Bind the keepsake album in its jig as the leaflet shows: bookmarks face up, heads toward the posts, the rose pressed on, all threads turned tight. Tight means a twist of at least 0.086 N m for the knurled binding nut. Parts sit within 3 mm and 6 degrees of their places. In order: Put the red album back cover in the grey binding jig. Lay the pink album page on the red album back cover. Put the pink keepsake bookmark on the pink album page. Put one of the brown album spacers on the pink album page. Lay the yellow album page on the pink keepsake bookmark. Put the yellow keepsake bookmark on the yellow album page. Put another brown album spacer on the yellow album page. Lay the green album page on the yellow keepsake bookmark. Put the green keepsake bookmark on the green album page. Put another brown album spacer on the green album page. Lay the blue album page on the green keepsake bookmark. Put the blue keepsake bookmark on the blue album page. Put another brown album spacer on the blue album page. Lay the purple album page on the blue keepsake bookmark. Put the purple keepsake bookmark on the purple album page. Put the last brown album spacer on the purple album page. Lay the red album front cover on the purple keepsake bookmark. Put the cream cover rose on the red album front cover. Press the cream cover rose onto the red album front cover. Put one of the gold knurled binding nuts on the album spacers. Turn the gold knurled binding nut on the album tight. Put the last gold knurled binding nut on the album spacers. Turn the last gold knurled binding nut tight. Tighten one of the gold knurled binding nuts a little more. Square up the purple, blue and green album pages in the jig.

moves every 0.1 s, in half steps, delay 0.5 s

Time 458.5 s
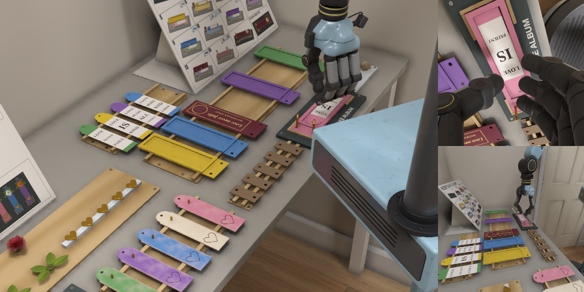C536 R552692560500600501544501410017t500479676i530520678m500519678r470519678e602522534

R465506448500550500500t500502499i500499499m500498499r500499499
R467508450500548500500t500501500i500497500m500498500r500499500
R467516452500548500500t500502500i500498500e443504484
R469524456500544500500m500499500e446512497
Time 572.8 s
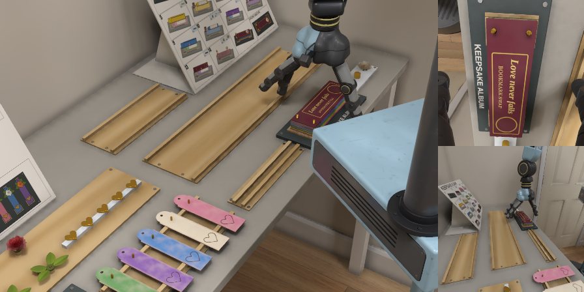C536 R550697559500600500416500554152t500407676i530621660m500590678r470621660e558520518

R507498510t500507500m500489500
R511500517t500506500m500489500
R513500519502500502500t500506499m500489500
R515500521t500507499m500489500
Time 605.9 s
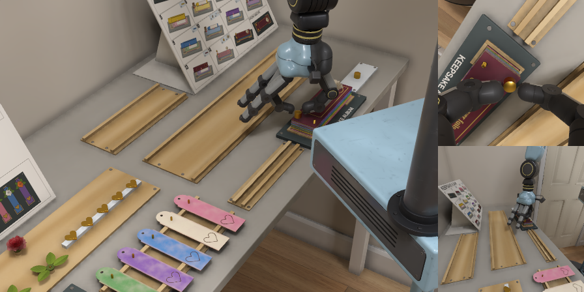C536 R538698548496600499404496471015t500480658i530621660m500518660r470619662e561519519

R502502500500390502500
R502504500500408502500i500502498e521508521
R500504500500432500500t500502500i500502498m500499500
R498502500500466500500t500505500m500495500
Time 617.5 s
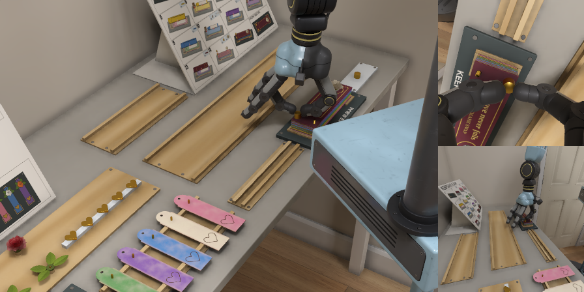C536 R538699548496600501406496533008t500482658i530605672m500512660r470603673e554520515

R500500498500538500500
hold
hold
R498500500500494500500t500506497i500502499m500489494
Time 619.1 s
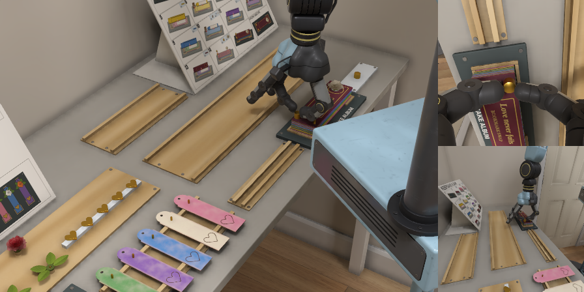C536 R538699549497600502415497553013t500479658i530606672m500515661r470600675e552520513

R504500500498386500500i500505495r500508493
R502500498498386500500i500503497
R502500500500386502500i500503497
R502502500500386502500i500503497r500503497e525504522
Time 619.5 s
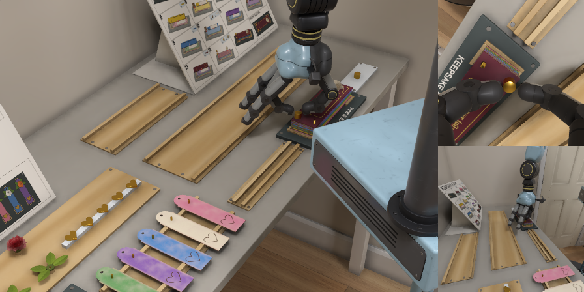C536 R538699548497600500404497471016t500479658i530617664m500518661r470615665e560520519

R502502500500390500500i500503497r500505496
R498504500500406500500i500503497
R500504500500430500500t500502500i500506495m500499500r500503497
R502502500500466500500t500505500m500495500
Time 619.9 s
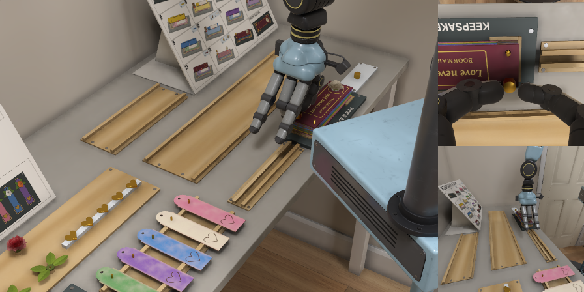C536 R538699548498600497449496414015t500479658i530620661m500518660r470622659e565520523

R500500500500496500500
R500500500500512500500t500499500m500495500
R500500500500518500500m500495500
R500500498500536500500t500501499m500498499
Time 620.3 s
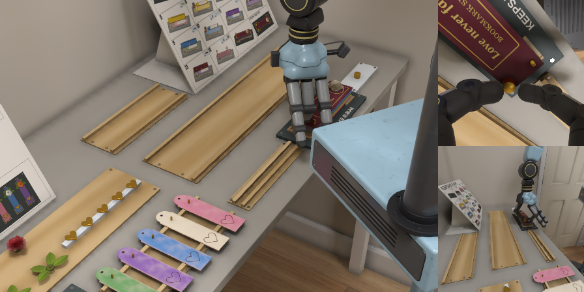C536 R539699548501600497531497405015t500480658i530618662m500518660r470625657e571522528

R500500500500556500500t500504498i500498502m500496497r500496504
R500500500500582500500i500496503r500493506
R500500500500604500500i500495504m500496498r500493506
R498500500500614500500t500504499i500496504m500495498
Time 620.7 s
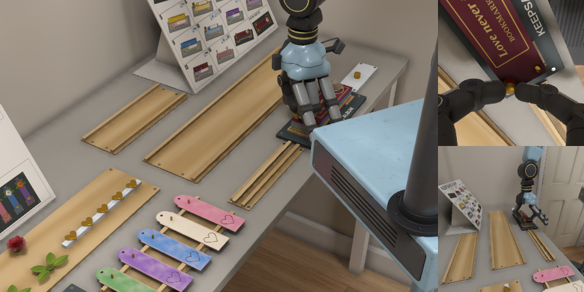C536 R539699548501600497537497407009t500482658i530624658m500514660r470625657e571522528

R498500500500614500500i500493506m500494497r500495504e465496476
R500502500500614500500t500505498i500492506m500493497r500494505
R498502500500612498500i500494504m500492496r500494505
R500502500500612498500
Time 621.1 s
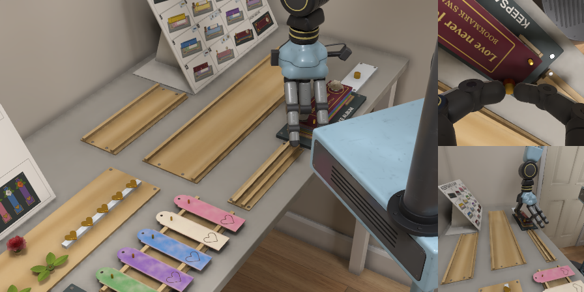C536 R539699548499600496488496401008t500482658i530621660m500513660r470621661e568521525

R500502502500614500500t500506497i500495503m500490495r500499501
R500502502500614500500i500492505r500499500
R500502502500612500500t500507497i500492505m500488494r500499501
R500502500500612500500t500507496i500492505r500499501
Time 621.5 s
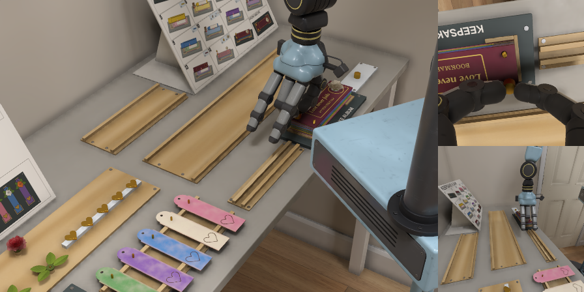C536 R538699548496600498418496443008t500482658i530614666m500513660r470615665e561520520

R500502500500614498500t500508496i500493504m500487493r500501500e448506463
R500502502500614498500
R500502500500610500500i500496502r500499501e442512458
R500502500500592500500i500496502
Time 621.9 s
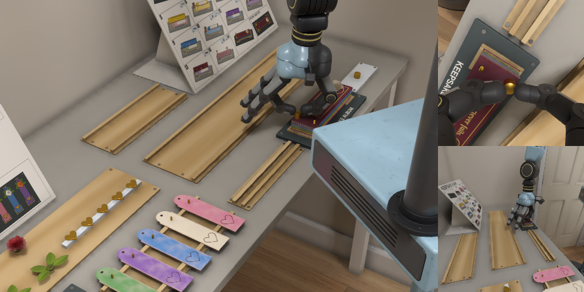C536 R538699548496600500401496513008t500482658i530609669m500513660r470612668e556520517

R500502500500568498500
R500502500500536498500
R500502500500512500500
hold
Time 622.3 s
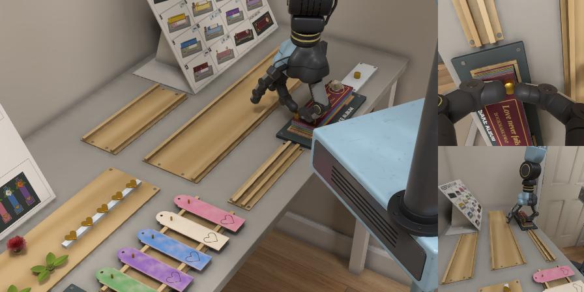C536 R538699549498600503444496582008t500482658i530600674m500513660r470610669e546521510

hold
R500498500500492500500t500506497i500499500m500490495r500499500
R500496500500484500500t500502499m500496498r500499500
R500496500500464500500t500499500i500501500m500501500r500501500
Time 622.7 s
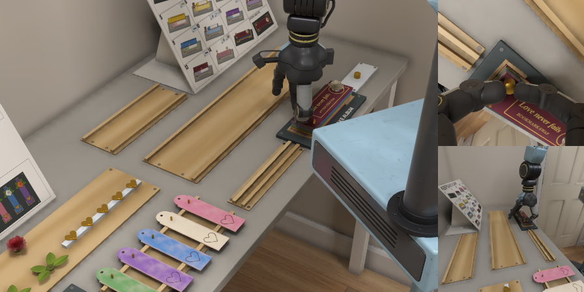C536 R538699549499600503493497600008t500482658i530597676m500513660r470608670e538523503

R500496500500442500500i500501500
R502496500500416500500t500498500m500502500r500500501
R502498498500396500500m500502500r500500501
R500500498500386500500t500497500i500505497m500504500r500502498
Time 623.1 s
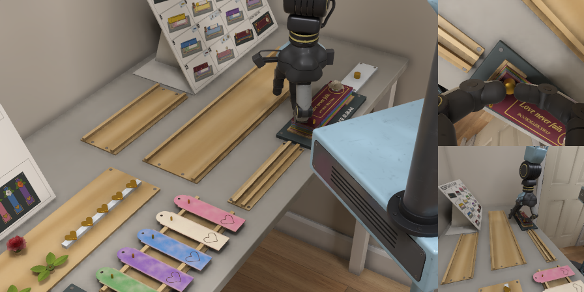C536 R538699549499600503490496599008t500482658i530596676m500513660r470607671e539522504

R500500500500384500500t500499500i500515491r500508494
R500500500498384500500i500520487r500511492
R500500498498386502500r500513490
R500500498498386502500i500514490e536498528
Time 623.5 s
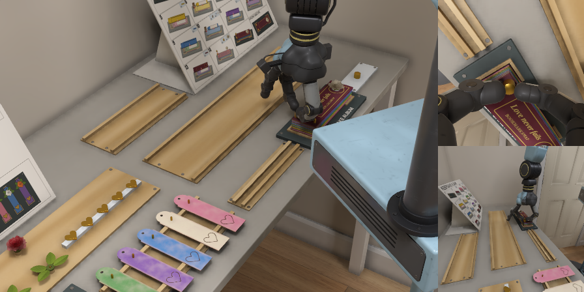C536 R538699549498600503445496583010t500481658i530597676m500514660r470609670e547520509

R502498498500386502500i500509493r500506495
R500500498500386500500i500507495r500503497
R502500500500386500500r500502498
R502500500500386500500i500502498
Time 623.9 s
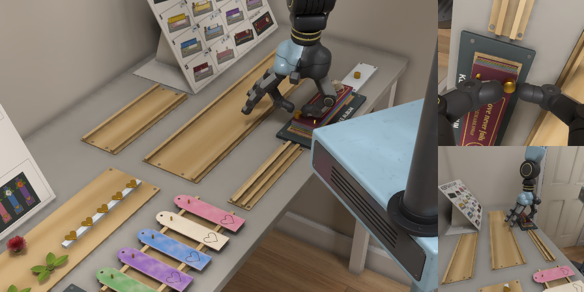C536 R538699548497600501403497523015t500479658i530609669m500518660r470615665e554520514

R502500500500386502500r500504497
R502502500500386500500
R502504500500390500500r500503497e521506521
R500504500500406500500r500501499
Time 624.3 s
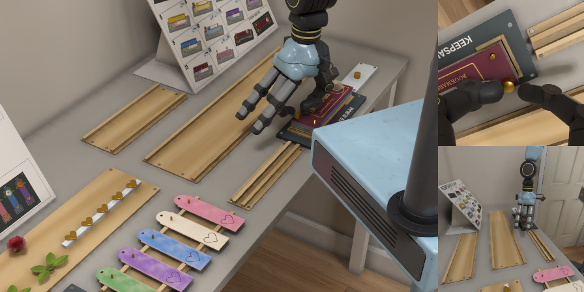C536 R538698548497600498418496443015t500480658i530622659m500518660r470624658e562520520

R502504500500430500500t500502500m500498500
Rt500505500m500495500
R498500500500496500500m500495500
R498498500500510500500t500500499m500495500
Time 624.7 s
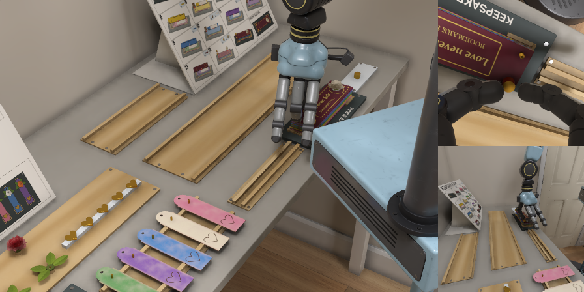C536 R539699548499600497489497401015t500480658i530624657m500518660r470624658e568520525

R500500498500518500500m500495500
R500500498500536500500t500502498i500499501m500496497r500498502
R500500500500556500500t500504498i500495504m500496497r500494505
R500502500500582500500t500505498i500494505m500496497r500493506e477498485
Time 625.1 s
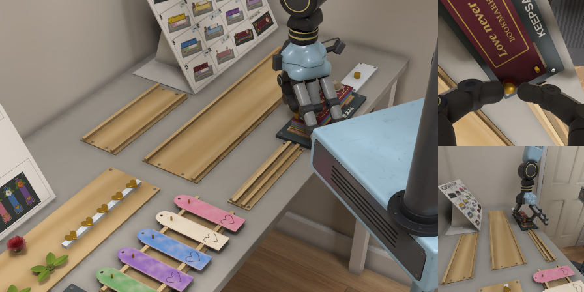C536 R539699548501600497540497408011t500481658i530624657m500515660r470625657e571522528

R500500500500604500500t500505498i500493506m500495497r500494505
R498500500500612500500t500505498i500492506m500494497r500493506
R498500500500614500500i500492506m500493497r500493505
R500500500500614500500t500506498m500492496
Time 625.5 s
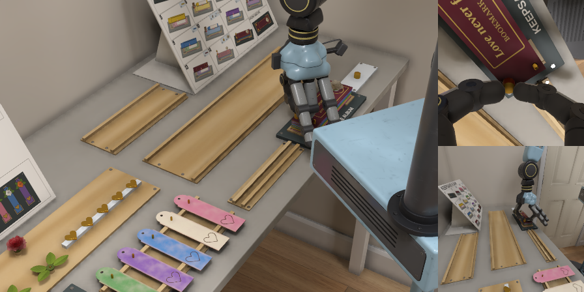C536 R538699548501600497521497402008t500481658i530624658m500512660r470624657e569521527

R500500500500614500500t500506497i500494504m500491495r500497502
R500502500500614500500t500507497i500494504m500490495r500495503e463500476
R500502500500612500500i500494504m500489494r500493504
R498502500500612498500i500494503r500493504
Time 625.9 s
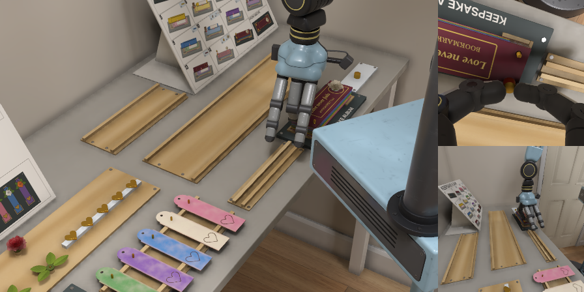C536 R538699548498600497449496414008t500482658i530615665m500513660r470617664e564520523

R500502502500614498500t500508496i500495503m500487493r500493504
R500502502500614500500i500495502r500492504
R500502502500612500500i500494503r500492504
R500502502500612500500r500493503e444508462
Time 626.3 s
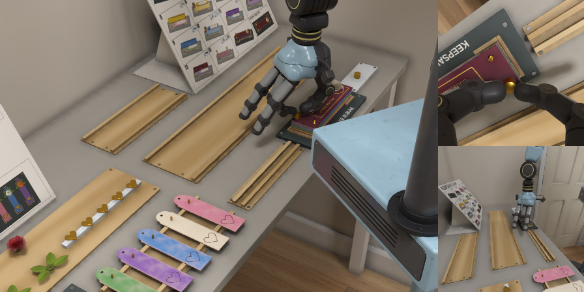C536 R538699548496600500402496482008t500482658i530608670m500513660r470610668e557520518

R498502500500610498500i500494503
R498502500500592498500
R498502500500568500500
R500500502502538500500
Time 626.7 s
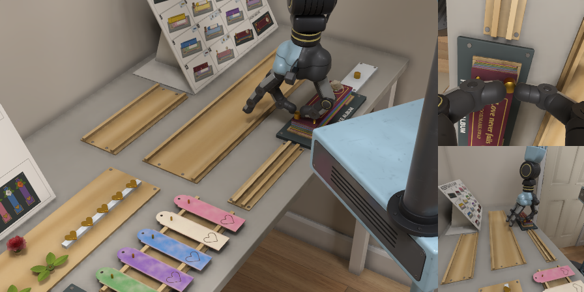C536 R538699549497600502421496561008t500482658i530602673m500513660r470601673e549520512

hold
R500502500m500487492r500499501
hold
Rt500506497m500490494
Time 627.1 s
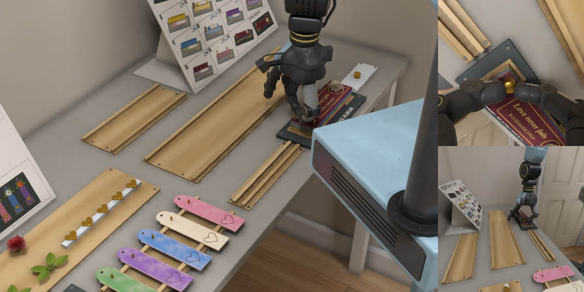C536 R538699549499600503476497597008t500482658i530596676m500513660r470596675e540522505

R500500500500494500500t500502499m500496498
R500498500500484500500t500499500m500501500r500501499
R500496498498464500500
R500496498498442500500t500498500m500502500r500501499
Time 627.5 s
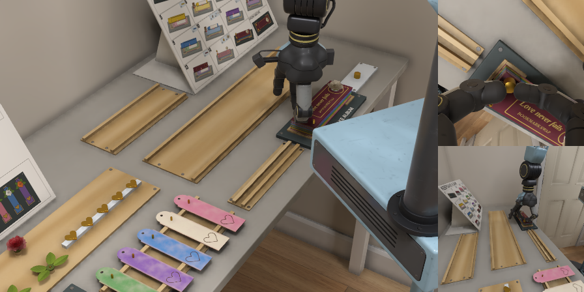C536 R538699549499600504493496600008t500482658i530595676m500513660r470596676e538523503

R500496500500416500500m500502500
R500498500500396500500t500496500i500504498m500504500r500504498
R500500498500388502500t500498500i500516491r500516492
R500500498500386502500i500517491r500520489
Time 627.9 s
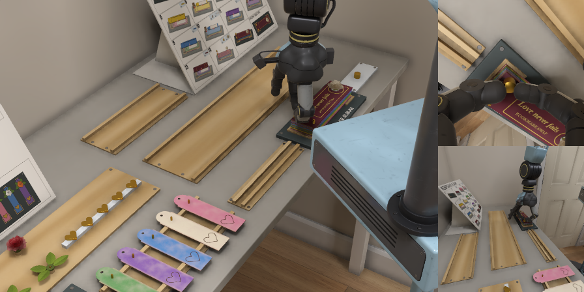C536 R538699549499600504485496599008t500482658i530595676m500513660r470595676e539522504

R502498498500384500500i500516490r500519488e540496529
R500498500500384500500t500501500i500515489r500513490
R500500500498386500500i500512490r500509492
R502500500498386500500i500510492r500506495
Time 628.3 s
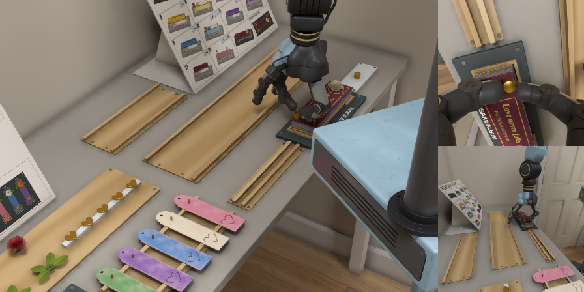C536 R538699548498600503428497570013t500480658i530596676m500516660r470598674e547520509

R502500498500386502500r500504497e531502524
R502500498500386502500
R502502498500386500500
R502502500500386500500
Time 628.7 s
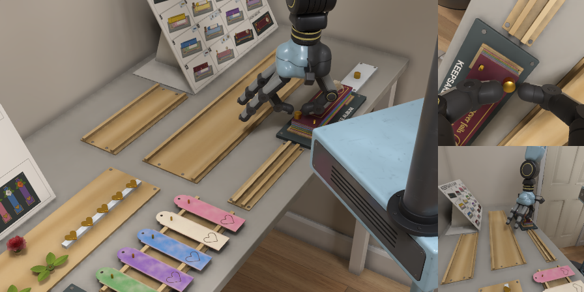C536 R538699548496600500400497492016t500479658i530617663m500518661r470619661e556519516

R500502500500386500500
R502502500500390500500
R502502500500408500500
R500502500500432500500t500502500m500498500
